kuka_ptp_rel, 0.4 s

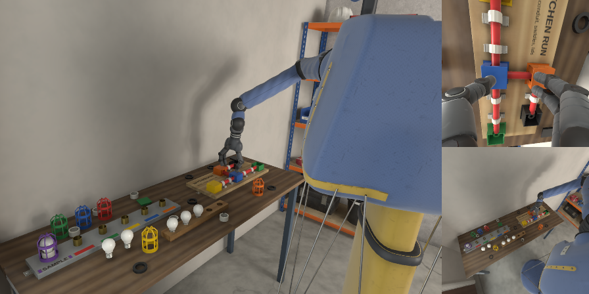R joints 77 82 -109 113 -57 -21 142, 527 -606 95, 11 -7 -99, 89 -43 13, 75, tips 0 -51 178, 15 46 178, -15 46 178. Torso joints 912. Base. Camera 239 964 744, 21 -92 -32, -97 -23 5

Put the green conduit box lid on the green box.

PTP_REL {A1 6.08, A2 -7.08, A3 -2.50, A4 -0.33, A5 -3.70, A6 2.60, A7 -1.21}
GRIP(73.8)
SET_thumb({thumb_x 0.0, thumb_y 5.8, thumb_z -2.0})
SET_torso({t1 -1.0})
SET_base({forward 0.0, left 0.0, turn_left 0.06})
